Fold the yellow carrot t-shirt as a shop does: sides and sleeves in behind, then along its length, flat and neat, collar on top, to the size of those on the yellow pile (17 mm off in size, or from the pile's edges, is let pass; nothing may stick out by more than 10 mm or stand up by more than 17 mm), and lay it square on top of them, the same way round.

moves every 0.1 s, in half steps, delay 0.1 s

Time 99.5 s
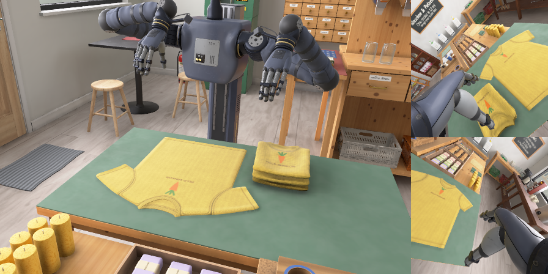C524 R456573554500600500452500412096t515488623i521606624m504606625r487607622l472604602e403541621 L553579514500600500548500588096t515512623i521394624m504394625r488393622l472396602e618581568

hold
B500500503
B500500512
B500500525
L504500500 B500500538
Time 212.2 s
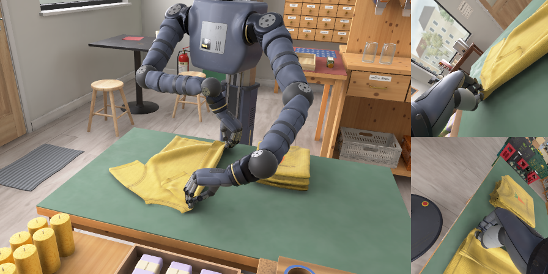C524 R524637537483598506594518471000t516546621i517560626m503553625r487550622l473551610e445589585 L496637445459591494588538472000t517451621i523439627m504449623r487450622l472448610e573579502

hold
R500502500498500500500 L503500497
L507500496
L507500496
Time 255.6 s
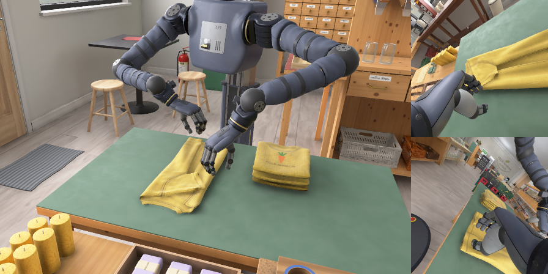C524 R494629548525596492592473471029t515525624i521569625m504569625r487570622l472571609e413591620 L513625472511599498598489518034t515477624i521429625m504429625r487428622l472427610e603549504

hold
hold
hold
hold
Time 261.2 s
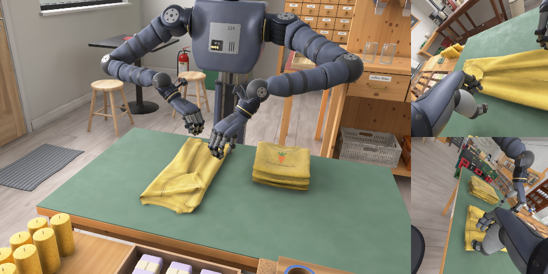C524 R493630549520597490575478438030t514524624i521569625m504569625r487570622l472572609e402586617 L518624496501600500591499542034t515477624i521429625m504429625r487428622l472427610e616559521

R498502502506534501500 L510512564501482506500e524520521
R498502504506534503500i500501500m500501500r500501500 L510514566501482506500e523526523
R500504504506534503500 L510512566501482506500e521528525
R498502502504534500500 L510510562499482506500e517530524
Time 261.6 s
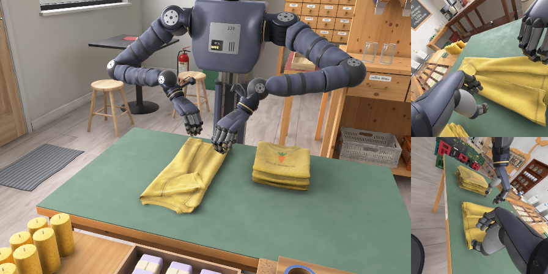C524 R493630549517598490557482420030t514524624i521570625m504570625r487570622l472572609e407592623 L520627511496600500584503554033t515477624i521429625m504429625r487428622l472427610e621564526

R498502500504532500500 L511510560499482506500e515530524
R498502502506530503500 L509512558501484506500t500499500r500501500
R498502502504528502500 L508512551501486506500
R500502502504524500500t501499500 L508510547501486504500
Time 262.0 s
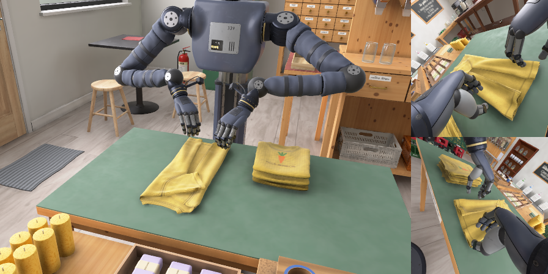C524 R492631550513599490536485408031t514524624i521570625m504570625r487571622l472572609e413599626 L522629523491600499576507564033t515477624i521429625m504429625r487429622l472427610e624571532

R500502502504522500500 L507508543500488504500
R498502500504520502500 L505506537500490504500
R500502500502516502500 L506506533502490502500
R500502502502514500500 L504506529502492502500
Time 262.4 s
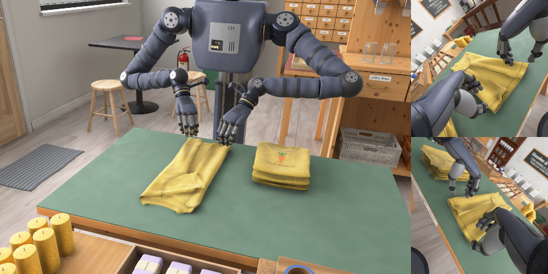C524 R492631550511599490521488403032t515523624i521570625m504570625r487571622l472572609e419604628 L523630532488599498570510571033t515477624i521429625m504429625r487429622l472427610e626577536

R500502502502514500500 L503506527500494502500
R500500500502512500500 L503504523500494502500
L502502512
hold
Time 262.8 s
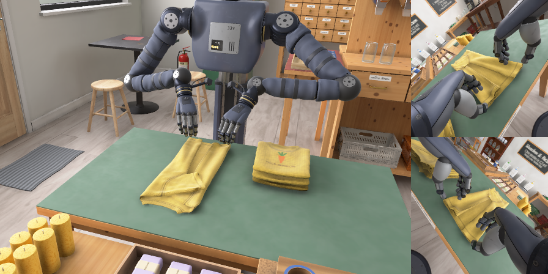C524 R492631550510599490512489401032t515523624i521570625m504570625r487571622l472572609e423607629 L524631537487599498566510575032t515477624i521429625m504429625r487429622l472427610e626580539

L500500500500500500500
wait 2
R500504500 L500504502
R500508500 L498508500
R500514500 L498514500
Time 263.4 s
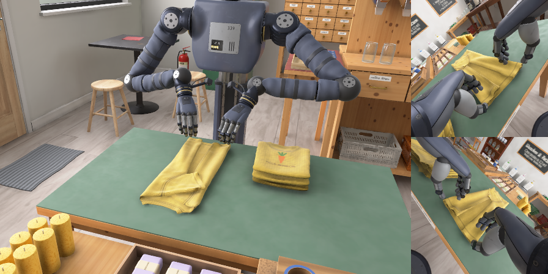C524 R492631550510599490512489401032t515523624i521570625m504570625r487571622l472572609e423607629 L524632537486599498566511575032t515477624i521429625m504429625r487429622l472427610e626581540

R500518500 L498516500e496502498
R502520500 L500520500
R502520500 L498520500
R500520500 L498520502
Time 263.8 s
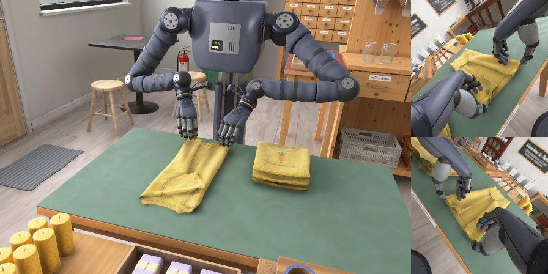C524 R492635550510599490512489401032t515523624i521570625m504570625r487571622l472572609e424608630 L523634537486599498566511575032t515477624i521429625m504429625r487429622l472427610e625582540

R500518498 L498518502
R500514498 L498514500
R500510500 L500510500
R500504500 L500506500
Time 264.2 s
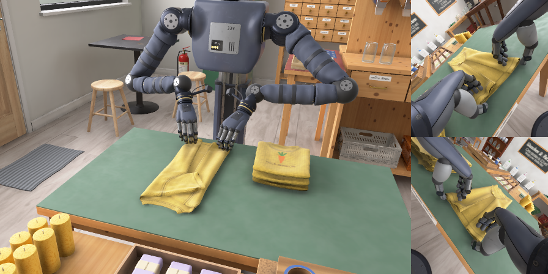C524 R492639550510599491512489401032t515523624i521570625m504570625r487571622l472572609e424608632 L523639537486599498566511575033t515477624i521429625m504429625r487429622l472427610e625583540

hold
Lt500501500m500501500
hold
Ri500501500r500498500l500498500 Lm501500500r500502500l500503500
Rt500506499i500498500m500499500r500495500l500495500 Lt501495499i500503499m500501499r500505500l500506500
R500504498502502500500t501514497i500493499m500497499 Lt501487497i500507498m500503499r500505500
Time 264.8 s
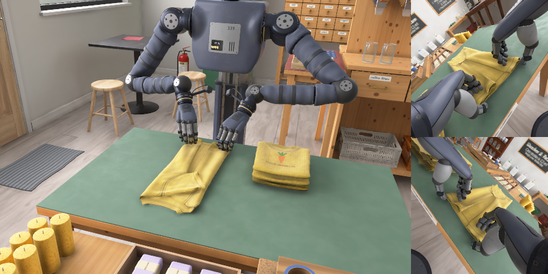C524 R492639550510599490512489401032t515524624i521570625m504570625r487571622l472572609e424608632 L523639537486599498566511575032t515476624i521429625m504429625r487429622l472427610e625584541

Rt502524493i500488497m500494498 L500504498t502477493i500512497m500506498
Rt503531487i499482494m500490497r500497500l500498500 L498502498502500498500t503469488i499516496m500509498
Rt503523490m500491498r500497500l500497500 Li499514496m500508498r500502500l501502500
R500500498502500500500i500489497m500493499r500496500l500496500 Li500511497m500507499r500503500l501504500
